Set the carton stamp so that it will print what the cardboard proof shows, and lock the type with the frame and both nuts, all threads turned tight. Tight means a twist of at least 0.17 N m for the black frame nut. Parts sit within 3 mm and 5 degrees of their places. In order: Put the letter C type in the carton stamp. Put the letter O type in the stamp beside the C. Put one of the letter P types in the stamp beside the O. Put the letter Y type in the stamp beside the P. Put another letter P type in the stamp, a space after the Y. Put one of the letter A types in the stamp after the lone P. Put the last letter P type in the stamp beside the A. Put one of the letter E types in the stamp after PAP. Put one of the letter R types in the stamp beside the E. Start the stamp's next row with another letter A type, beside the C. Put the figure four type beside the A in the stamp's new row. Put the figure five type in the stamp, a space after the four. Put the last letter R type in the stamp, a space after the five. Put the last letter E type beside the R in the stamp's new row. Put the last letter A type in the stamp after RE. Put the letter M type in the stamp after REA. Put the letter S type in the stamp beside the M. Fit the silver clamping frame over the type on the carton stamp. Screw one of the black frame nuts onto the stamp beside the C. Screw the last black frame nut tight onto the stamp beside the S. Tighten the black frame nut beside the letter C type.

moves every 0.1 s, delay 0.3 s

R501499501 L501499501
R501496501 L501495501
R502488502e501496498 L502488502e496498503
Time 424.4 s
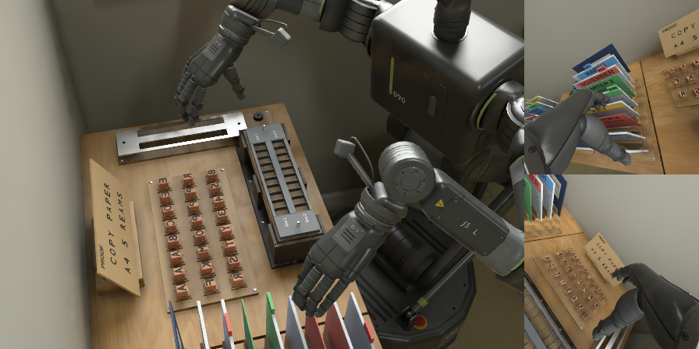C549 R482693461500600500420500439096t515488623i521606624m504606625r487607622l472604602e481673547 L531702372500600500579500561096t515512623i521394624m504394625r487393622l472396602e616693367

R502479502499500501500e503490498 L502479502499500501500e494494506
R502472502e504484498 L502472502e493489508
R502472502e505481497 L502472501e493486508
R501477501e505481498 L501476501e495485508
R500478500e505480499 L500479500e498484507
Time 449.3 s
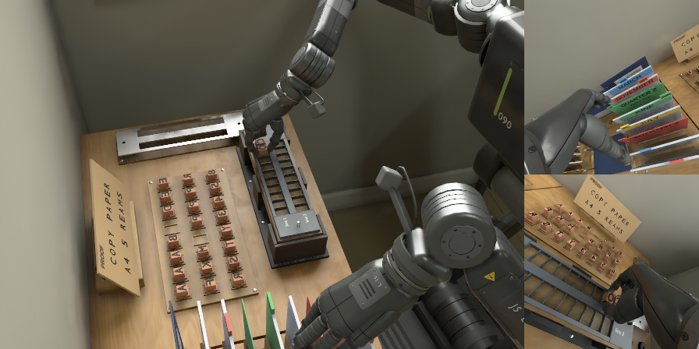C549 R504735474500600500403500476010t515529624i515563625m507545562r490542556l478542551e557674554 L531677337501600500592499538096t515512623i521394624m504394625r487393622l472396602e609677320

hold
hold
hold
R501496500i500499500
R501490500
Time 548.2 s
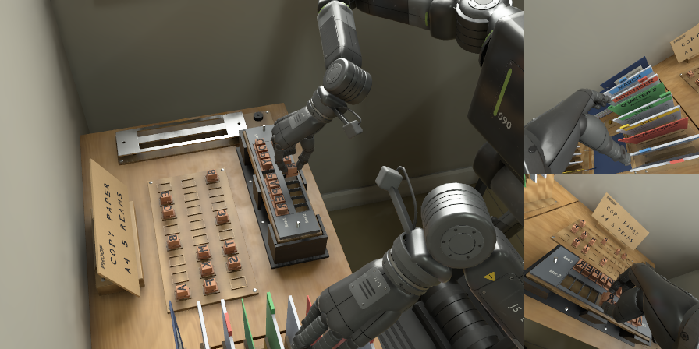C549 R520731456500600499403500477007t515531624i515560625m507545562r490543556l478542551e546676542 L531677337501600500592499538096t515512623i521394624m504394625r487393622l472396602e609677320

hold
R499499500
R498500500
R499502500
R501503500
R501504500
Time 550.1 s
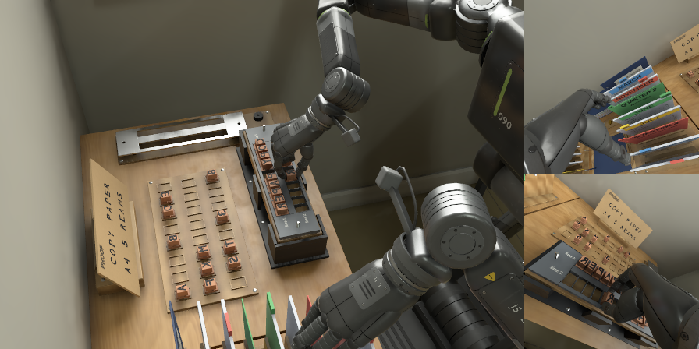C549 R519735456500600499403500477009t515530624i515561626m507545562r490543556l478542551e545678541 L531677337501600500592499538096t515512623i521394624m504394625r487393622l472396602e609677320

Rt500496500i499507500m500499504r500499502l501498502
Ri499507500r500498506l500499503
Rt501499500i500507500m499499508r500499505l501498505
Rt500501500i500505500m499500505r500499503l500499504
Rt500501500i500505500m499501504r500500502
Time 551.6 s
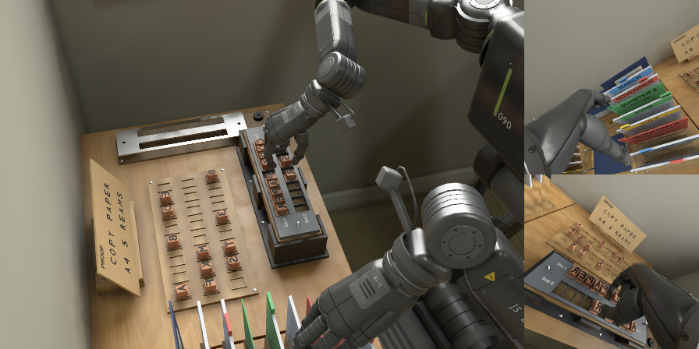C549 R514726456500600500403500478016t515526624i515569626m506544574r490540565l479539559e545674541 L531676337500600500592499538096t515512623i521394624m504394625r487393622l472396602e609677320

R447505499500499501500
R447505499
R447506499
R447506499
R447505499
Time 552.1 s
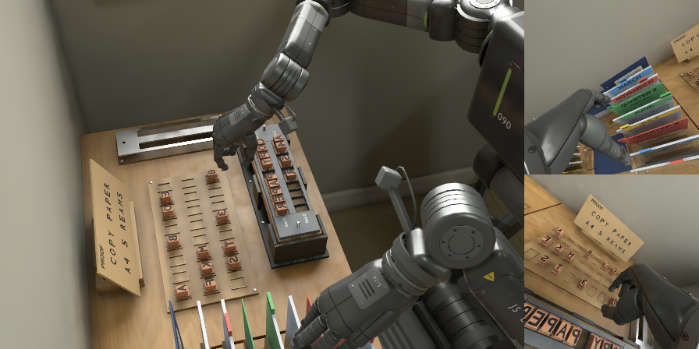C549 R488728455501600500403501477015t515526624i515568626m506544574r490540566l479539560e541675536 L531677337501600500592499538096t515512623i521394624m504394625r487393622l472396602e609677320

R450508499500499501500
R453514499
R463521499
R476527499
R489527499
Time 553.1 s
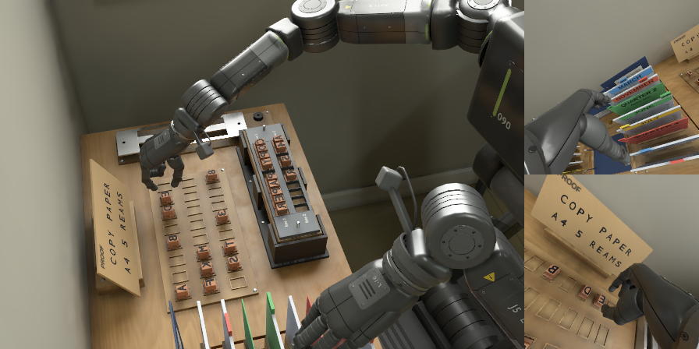C549 R452744454500600500403500476015t515526624i515568626m506544574r490540566l479539560e533682514 L531677337501600500592499538096t515512623i521394624m504394625r487393622l472396602e609677320

hold
R500505500
R499511499
R500514498
R500511498
R501506499
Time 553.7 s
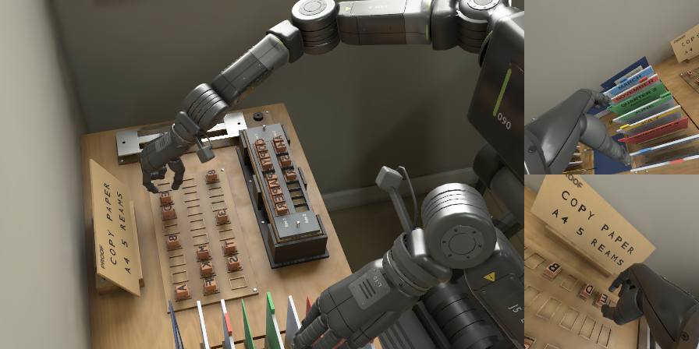C549 R452746454500600500403500476015t515526624i515568626m506544574r490540566l479539560e533683514 L531676337501600500592499538096t515512623i521394624m504394625r487393622l472396602e609677320

hold
hold
hold
Rt500503500i500496500
Rt500505500i500494500
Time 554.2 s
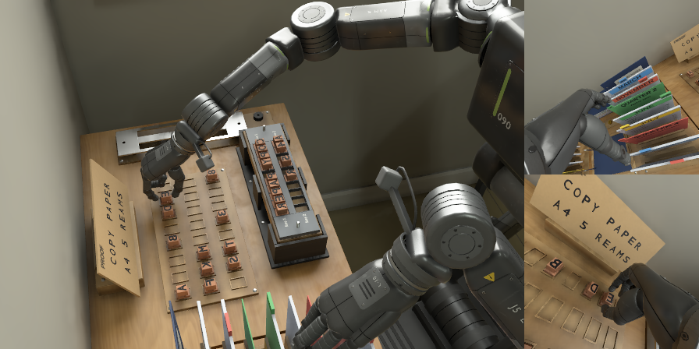C549 R452751453500600500403500476015t515526624i515568626m506544574r490540566l479539560e533685512 L531677337501600500592499538096t515512623i521394624m504394625r487393622l472396602e609677320

Rt500505500i500494500
Rt500505500i501494500
Rt500504500i501494500
Rt501504498i501494498
Rt501510497i501490496m500500497r500500498l500500498
Rt501515495i502486494r500500497
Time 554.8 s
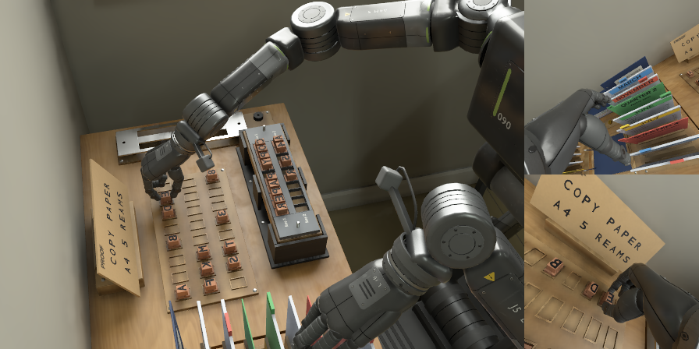C549 R452751453500600500403500476008t515530625i515563626m506544574r490540566l479539560e533685512 L531677337501600500592499538096t515512623i521394624m504394625r487393622l472396602e609677320

Ri502487496m500500497l501500497
Rm500500497r500500497
Rm500500497r500500497l501500498
Rt502514496m500500497l500500498
R501498500i502487495m500500497r500500497l500500498
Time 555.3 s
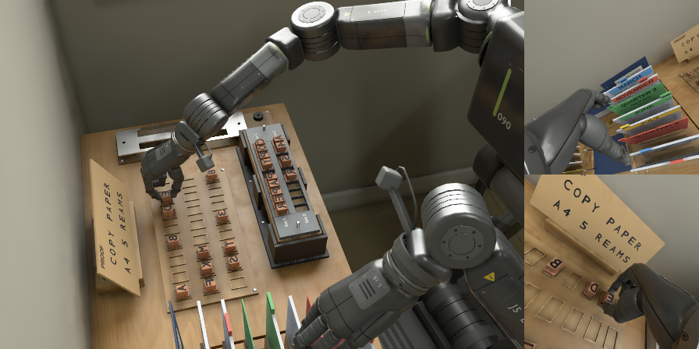C549 R452751453500600500403500476006t515531624i516560625m506544571r490540563l479540557e533685512 L531677337501600500592499538096t515512623i521394624m504394625r487393622l472396602e609677320

R501491500
R501482501m500500497r500501497l500501498
R501470501
R502461501i502487496m500500497l500501498
R507453500
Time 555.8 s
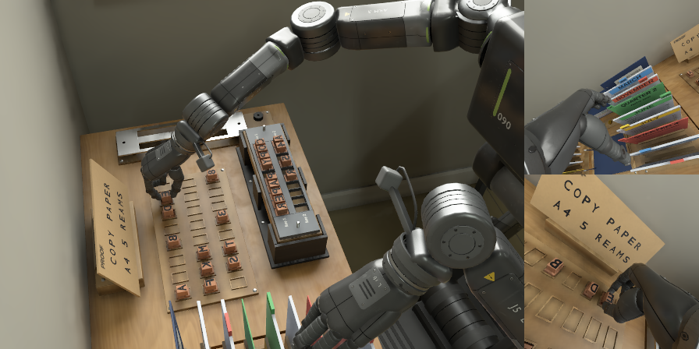C549 R452750453500600500403500476006t515531624i516560625m506544567r490540559l479540554e533685512 L531677337501600500592499538096t515512623i521394624m504394625r487393622l472396602e609677320

R514451500m500501498r500501499l500501498
R528457500
R541467499e508482526
R551482498r499501499e510489526
R555492498500501500500
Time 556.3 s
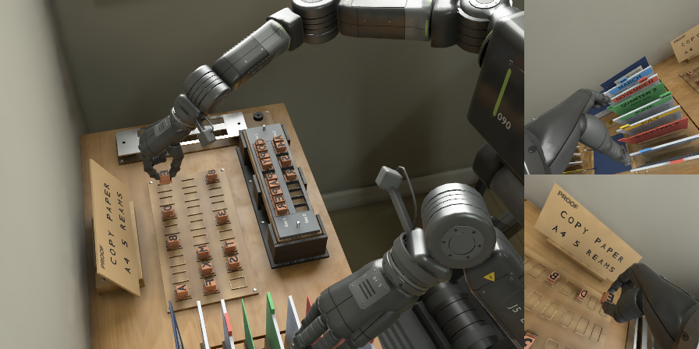C549 R454731453500600500403500476006t515531624i515561625m507545563r490541557l478541552e533677517 L531677337501600500592499538096t515512623i521394624m504394625r487393622l472396602e609677320

R556499497
R556500497
R557501497
R557501498501501499500
R557501497
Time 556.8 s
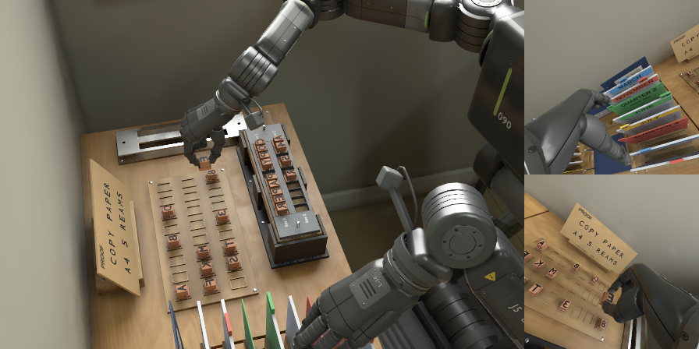C549 R477722453499600500403499477007t515531624i515561625m507545563r490542556l478542551e538672530 L531676337501600500592499538096t515512623i521394624m504394625r487393622l472396602e609677320

R556501497
R554502497500500499500
R549504498
R537512497
R522519498
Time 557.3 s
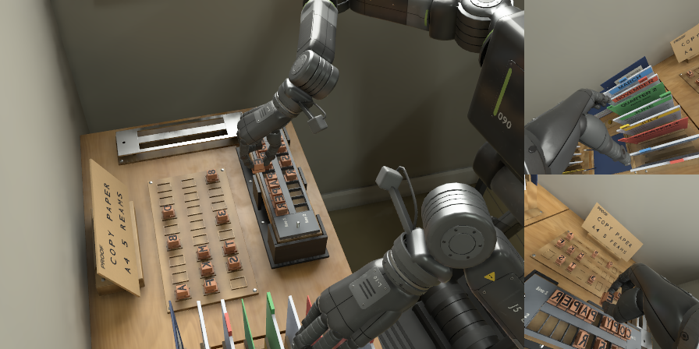C549 R505722452499600500403499478007t515531624i515561625m507545563r490542556l478542551e541673536 L531677337501600500592499538096t515512623i521394624m504394625r487393622l472396602e609677320

R510521498
R504516499
R501509500
hold
hold
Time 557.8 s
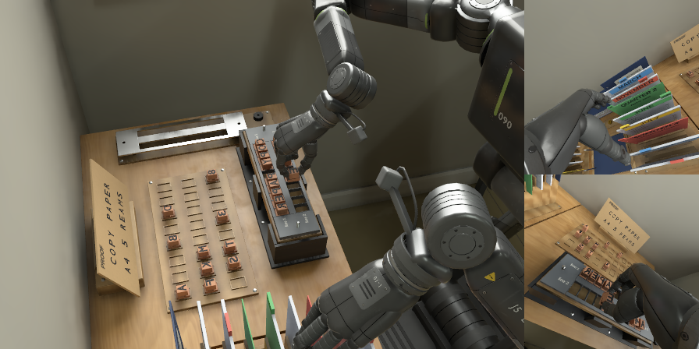C549 R521729451499600500403499478007t515531624i515561625m507545563r490542556l478542551e542677536 L531677337501600500592499538096t515512623i521394624m504394625r487393622l472396602e609677320

hold
hold
R501499499500499500500
R501500499
R501502499500499500500
R501503500
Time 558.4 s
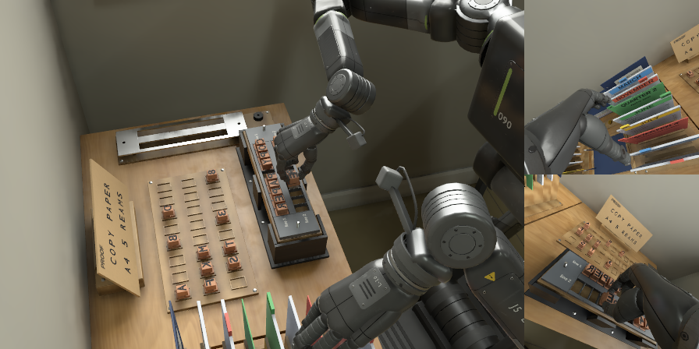C549 R521732451500600500403500478007t515531624i515561625m507545563r490542556l478542551e542678536 L531676337501600500592499538096t515512623i521394624m504394625r487393622l472396602e609677320

R501504500
R501505500
R501505500
R502503500
R502502500
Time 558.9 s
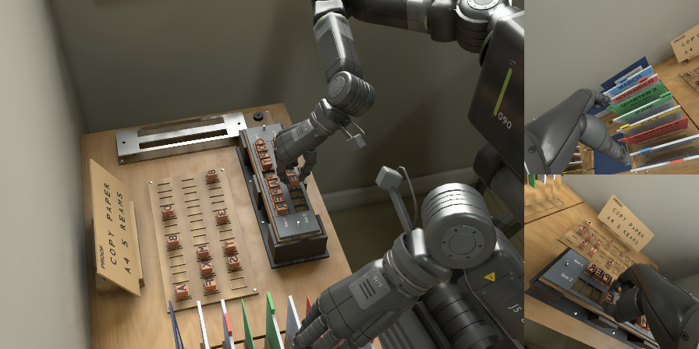C549 R521733451500600500403500476007t515531624i515561625m507545563r490542556l478542551e542679536 L531677337501600500592499538096t515512623i521394624m504394625r487393622l472396602e609677320

hold
R502500500
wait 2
Rt501507498i501493498
Rt500499500i500499500
Ri500501500
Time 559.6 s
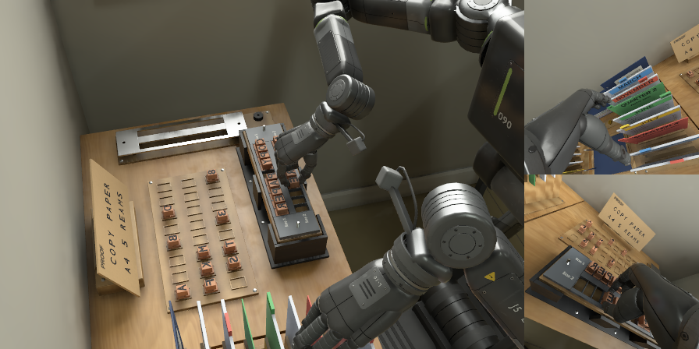C549 R521735451500600500403500477007t515532624i515561625m507545563r490542556l478542551e542679536 L531677337501600500592499538096t515512623i521394624m504394625r487393622l472396602e609677320

Rt500498500i500501500
Rt500498500i500502500
Rt500497500i500502500
Rt501497500i500504500
hold
Rt500499500
Ri500502499
hold
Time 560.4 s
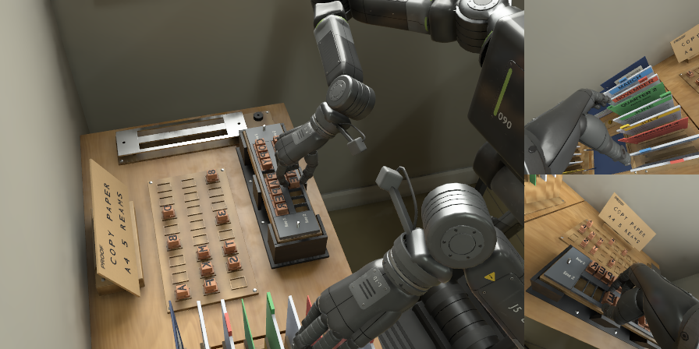C549 R521735451500600500403500476013t515527624i515565626m507545563r490542556l478542551e542680536 L531677337501600500592499538096t515512623i521394624m504394625r487393622l472396602e609677320

Rm500499502r500499501l500499501
R500495501i500501501r500499502
R500488501i499501501l500500501
R497479497m500500503r500500502l501499502
R492471491i500499500m500500506l501498503e492486492
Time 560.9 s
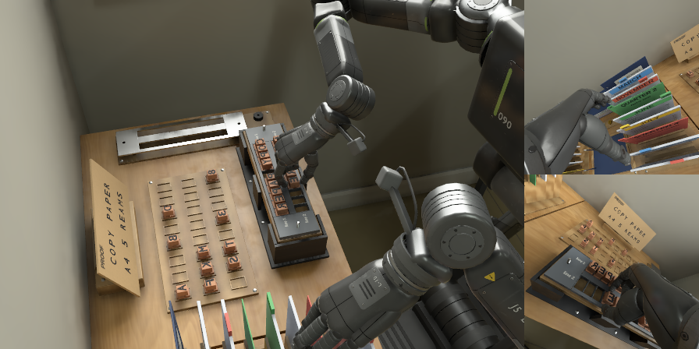C549 R521735450500600500403500476015t515526624i515567624m507545563r490542556l478541551e542680536 L531677337501600500592499538096t515512623i521394624m504394625r487393622l472396602e609677320

R482474481m500499506r500501504l501499505
R470487470m500501504r500500504l500499503
R462499462m500500502r500500504l500500502
R458504458m500500502l500500502
R458505459m500499503r500500502
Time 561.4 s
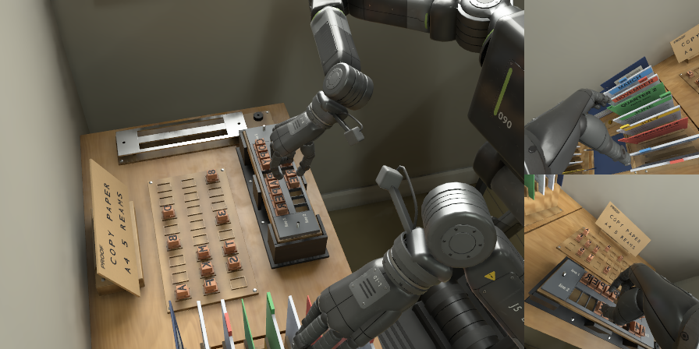C549 R517726447500600500403500476015t515526624i515568626m507544569r490541560l478539555e539675532 L531676337500600500592500538096t515512623i521394624m504394625r487393622l472396602e609677320

R459505459m500500502r500500502l501500502
R459505459m499500502
R459505460r500499501l501500501
R458505460m500500501r500499501l500500501
R458505460
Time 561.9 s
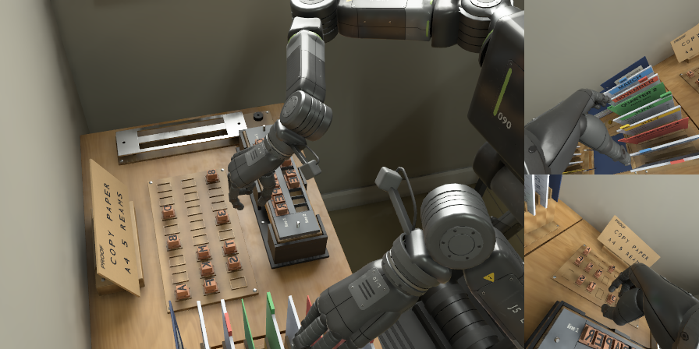C549 R497727427501600501403501476014t515526624i515568626m507543573r490541565l478539558e531677512 L531677336501600500592499538096t515512623i521394624m504394625r487393622l472396602e609677320

R458507460
R460511461
R467518467
R478526477
R488529488
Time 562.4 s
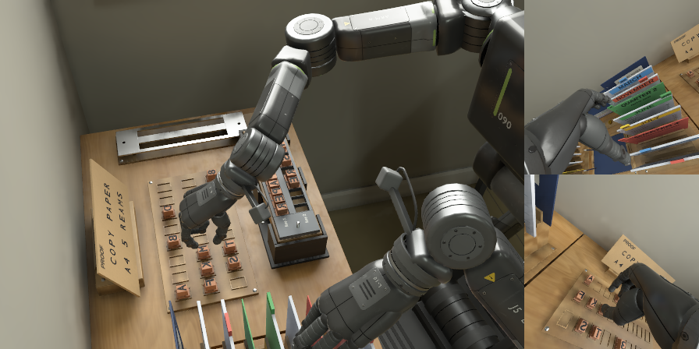C549 R477730406501600501403501476014t515526624i515568626m507543574r490540566l478539560e529677486 L531677336501600500592499538096t515512623i521394624m504394625r487393622l472396602e609677320

R495526497
R499518501
hold
R501502501
hold
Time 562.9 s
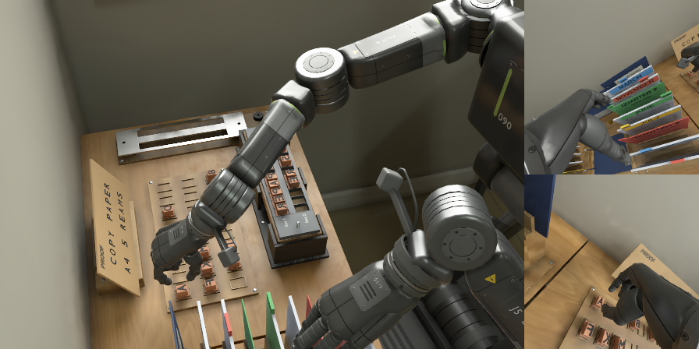C549 R466742395500600501403501476014t515526624i515568626m507543574r490540566l478539560e533682467 L531677336500600500592499538096t515512623i521394624m504394625r487393622l472396602e609677320

hold
R501506502500499500500
R502512502499499500500
R502515502
R502512501
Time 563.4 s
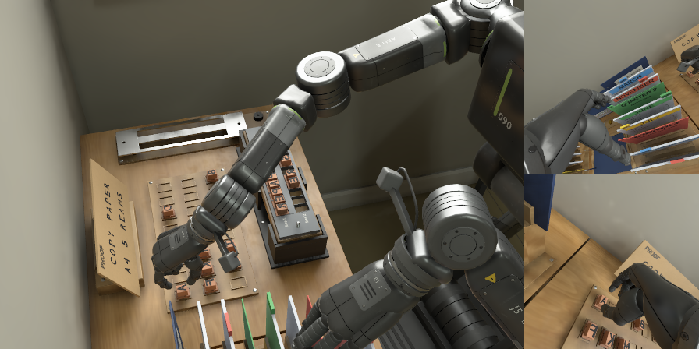C549 R466745395500600500403500476014t515526624i515568626m507543574r490540566l478539560e534683467 L531677336500600500592499538096t515512623i521394624m504394625r487393622l472396602e609677320

R502507501
R501502501
hold
hold
hold
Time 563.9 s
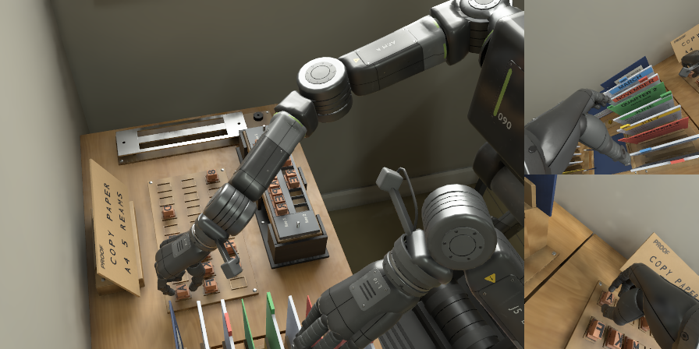C549 R467751395500600500403500476014t515526624i515568626m507543574r490540566l478539560e535686466 L531677336501600500592499538096t515512623i521394624m504394625r487393622l472396602e609677320

Rt500504500i500495500
hold
Rt500504500i500495500
Rt500504500i501494500
Ri501494500
Rt500503499i500495498m500500499
Rt501509497i501490496m500500497r500500497l501500498
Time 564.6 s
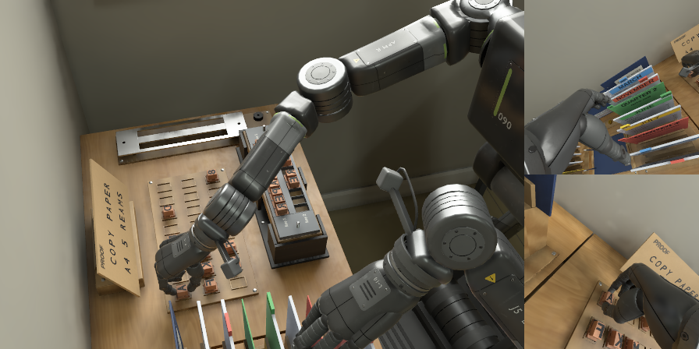C549 R467751395500600500403500476009t515530624i515563626m507543574r490540566l478539560e535686466 L531677336500600500592499538096t515512623i521394624m504394625r487393622l472396602e609677320

R501499501t501514496i502487495
Rt501514496m500500497r500500497l501500497
Rt501515496i502487496m500500497r500500497l501500497
Rm500500497r500500497
Rm500500497r500500497l500500498
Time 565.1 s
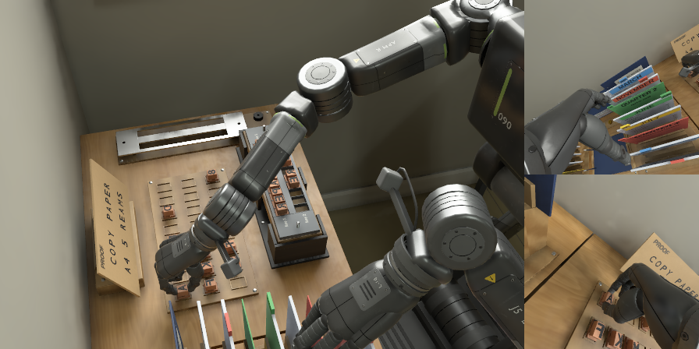C549 R467751395500600500403500476006t515531624i516560625m507544572r490540564l479539558e535686466 L531677336501600500592499538096t515512623i521394624m504394625r487393622l472396602e609677320

R501494501t501513496m500500497r500500497l500500498
R501486501
R500474502m500500497r500501497l500501498
R500463503
R503454506m500500497l500501498
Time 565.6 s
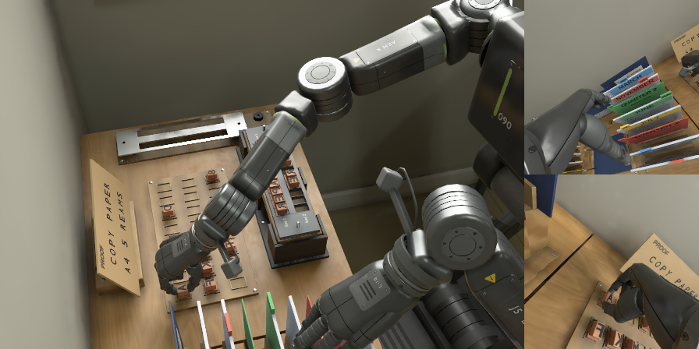C549 R467750395500600500403500475006t515531624i515561625m507544567r490540559l479539554e535686466 L531677336501600500592499538096t515512623i521394624m504394625r487393622l472396602e609677320

R510449510
R519453519m500501498r500501499l500501499
R530465528
R538479535e495497551
R543491539t502513496r499502499l500501500e499503552
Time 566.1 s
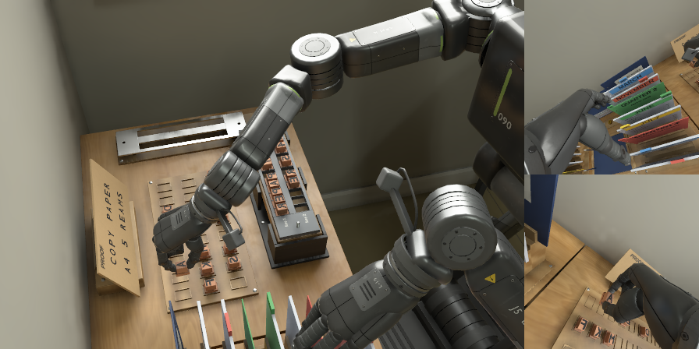C549 R469730397499600500403499476006t515531624i515561625m507544564r490541557l478541551e531677473 L531677336501600500592499538096t515512623i521394624m504394625r487393622l472396602e609677320

R544498540501501499500e502503549
R545500540
R545501540
R544501539500501499500
R545501540
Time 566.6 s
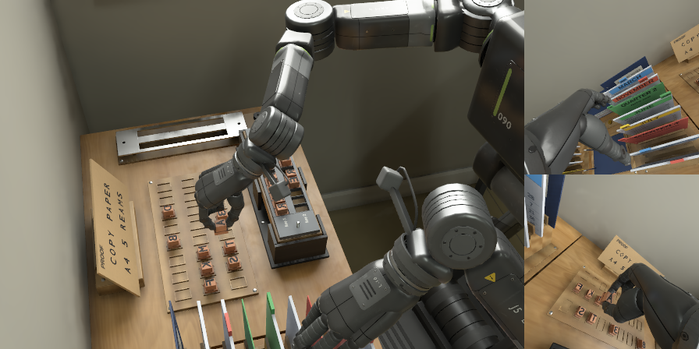C549 R488722415499600500403499476007t515531624i515561625m507545563r490543556l478542551e528674497 L531677336500600500592499538096t515512623i521394624m504394625r487393622l472396602e609677320

R545500540
R544501539
R542502537
R536507531
R526517521
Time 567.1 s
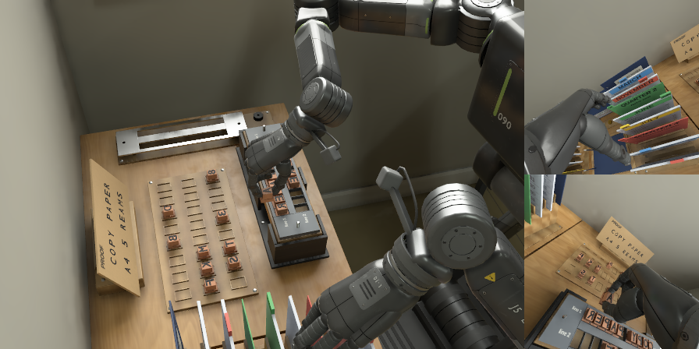C549 R509722435499600499403499477007t515531624i515561625m507545563r490543556l478542551e533674519 L531676337501600500592499538096t515512623i521394624m504394625r487393622l472396602e609677320

R515522511
R506520503
R502513500
hold
R501501500
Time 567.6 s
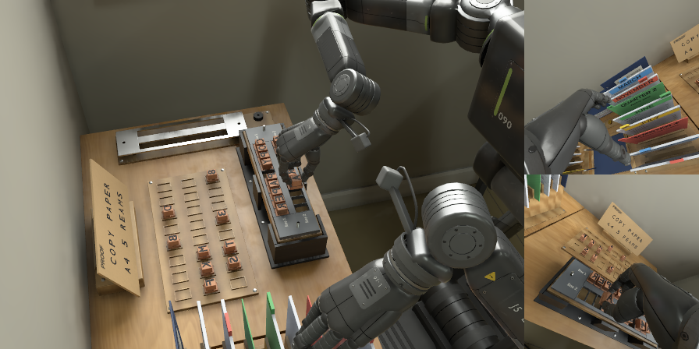C549 R522729446500600500403499477007t515531624i515561625m507545563r490543556l478542551e539677531 L531677337501600500592499538096t515512623i521394624m504394625r487393622l472396602e609677320

hold
hold
R501499500500499500500
R502500500500498500500
R502502500500498500500
R502504500
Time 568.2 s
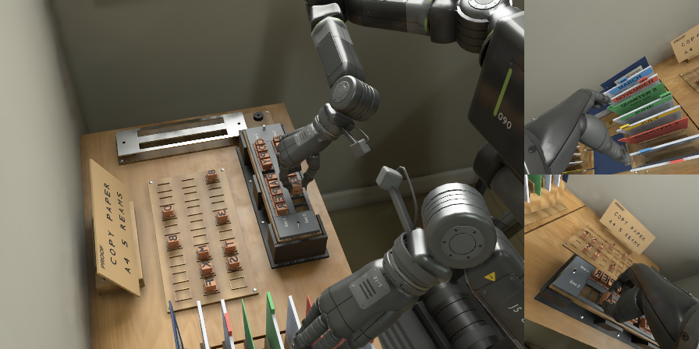C549 R522732446500600500403500477007t515531624i515561625m507545563r490543556l478542551e539678531 L531676337500600500592499538096t515512623i521394624m504394625r487393622l472396602e609677320

R501505500
R501505500
R501504501
R501503501
R501502501
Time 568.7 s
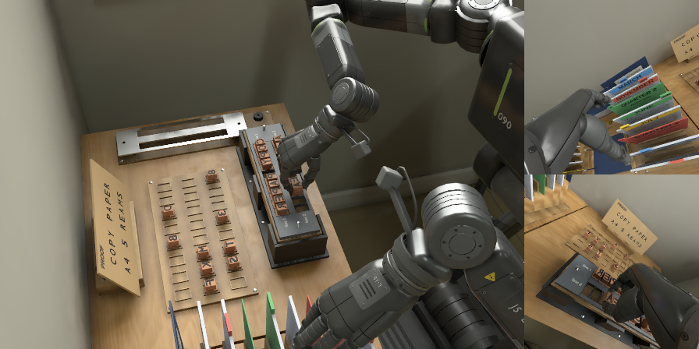C549 R522733446500600500403500475007t515531624i515561625m507545563r490543556l478542551e539679531 L531677337501600500592499538096t515512623i521394624m504394625r487393622l472396602e609677320

R502501500
hold
hold
hold
Rt500506498i501493498
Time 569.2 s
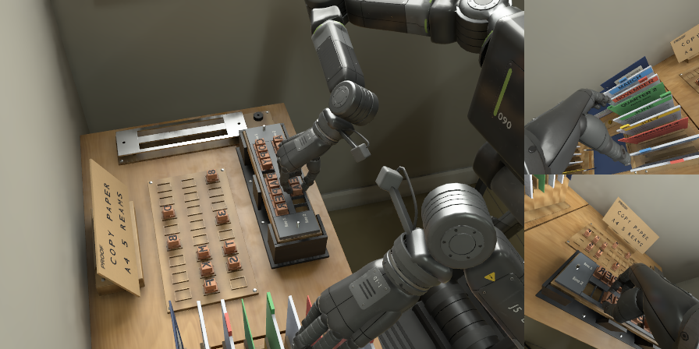C549 R522735446500600500403500475006t515532624i515561625m507545563r490543556l478542551e539680531 L531677337501600500592499538096t515512623i521394624m504394625r487393622l472396602e609677320

Rt500499500i500499500
Ri500501500
Rt500498500i500501500
Rt500498500i500502500
Rt500497500i500502500
Ri500504499
hold
Ri500503500
Ri500501500
hold
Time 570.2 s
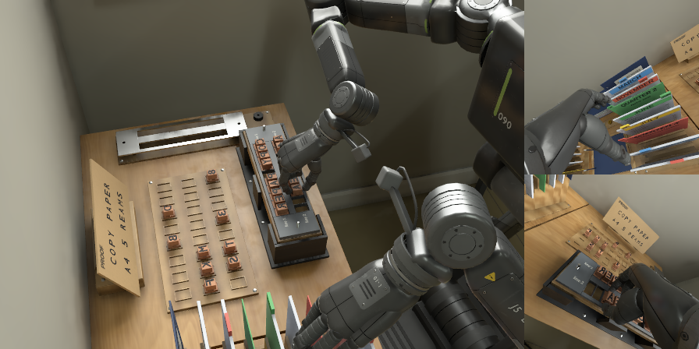C549 R523735446500600500403500475012t515528624i515565625m507545563r490543556l478542551e539680531 L531677337501600500592499538096t515512623i521394624m504394625r487393622l472396602e609677320

hold
R500496501m500499503r500498502l500499502
R500490501t500499500m500499506r500499504l500499503
R498481499m499500507r501497505l501498505
R495473496m499500506r500499506l501499503
R485475490m500500505r500500504l501498504
R470486483m500499504r500500504
